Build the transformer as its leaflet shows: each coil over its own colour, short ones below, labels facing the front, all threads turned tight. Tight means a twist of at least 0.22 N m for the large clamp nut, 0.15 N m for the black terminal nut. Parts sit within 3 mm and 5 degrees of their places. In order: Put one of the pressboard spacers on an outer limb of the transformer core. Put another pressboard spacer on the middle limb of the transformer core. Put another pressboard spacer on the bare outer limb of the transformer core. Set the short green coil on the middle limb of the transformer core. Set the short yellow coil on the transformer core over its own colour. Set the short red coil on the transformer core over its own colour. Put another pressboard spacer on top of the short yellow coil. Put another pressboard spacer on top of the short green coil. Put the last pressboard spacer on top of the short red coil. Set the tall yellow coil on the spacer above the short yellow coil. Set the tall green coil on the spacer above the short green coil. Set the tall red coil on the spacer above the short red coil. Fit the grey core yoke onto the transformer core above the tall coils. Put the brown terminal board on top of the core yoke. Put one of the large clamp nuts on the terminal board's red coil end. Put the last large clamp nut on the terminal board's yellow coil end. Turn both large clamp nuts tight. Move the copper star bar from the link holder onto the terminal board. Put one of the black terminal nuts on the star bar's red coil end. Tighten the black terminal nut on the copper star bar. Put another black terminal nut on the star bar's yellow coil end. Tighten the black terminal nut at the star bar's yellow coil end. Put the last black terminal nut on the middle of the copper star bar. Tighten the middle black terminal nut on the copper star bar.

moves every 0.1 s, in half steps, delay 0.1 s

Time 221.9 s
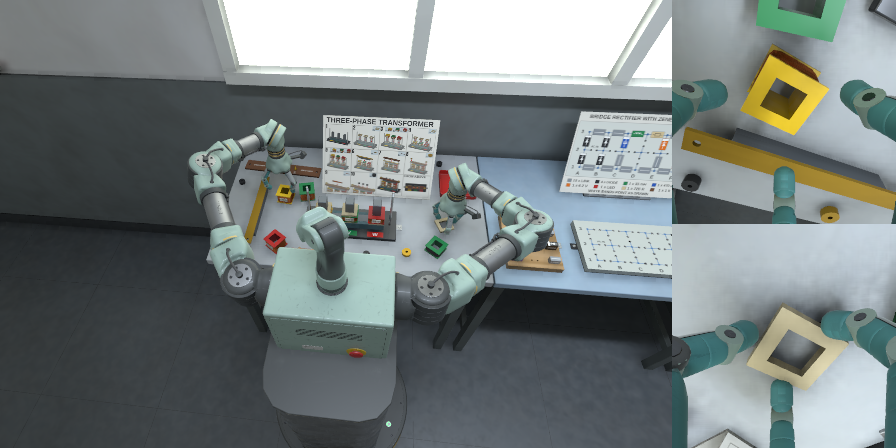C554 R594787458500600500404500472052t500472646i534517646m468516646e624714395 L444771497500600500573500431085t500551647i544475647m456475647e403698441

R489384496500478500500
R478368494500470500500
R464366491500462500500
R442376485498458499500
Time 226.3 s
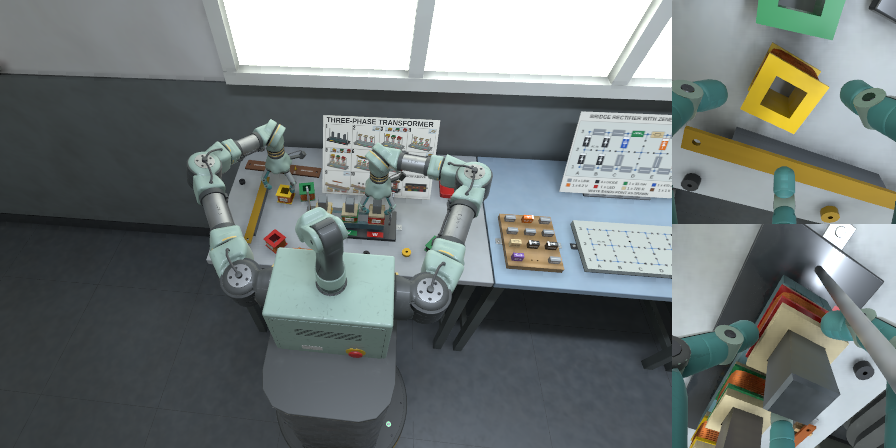C554 R530769462500600499490499401052t500472646i534517646m468516646e590701426 L444771497500600500573500431085t500551647i544475647m456475647e402698441

Rt500486500i504505500m495505500
Rt500488500m494505500
Rt500494500i503503500
Rm498502500
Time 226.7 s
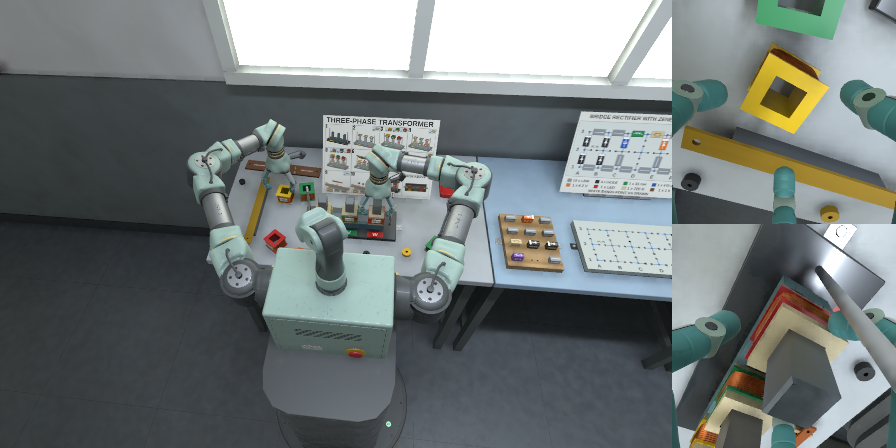C554 R530769462500600499490499401069t500457646i537521646m463521647e590701426 L444771497500600500573500431085t500551647i544475647m456475647e402698441

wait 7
R504498498
hold
hold
hold
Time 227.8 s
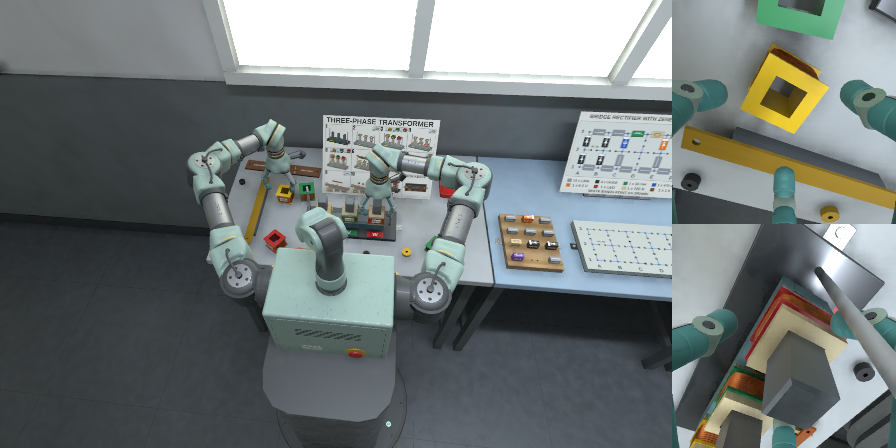C554 R530769462500600499490499401071t500456647i538522646m462522647e590701426 L444771497500600500573500431085t500551647i544475647m456475647e402698441

R502474497 L503518499
R502444497 L503538499
R502404497 L503554499
R505380491 L501556498
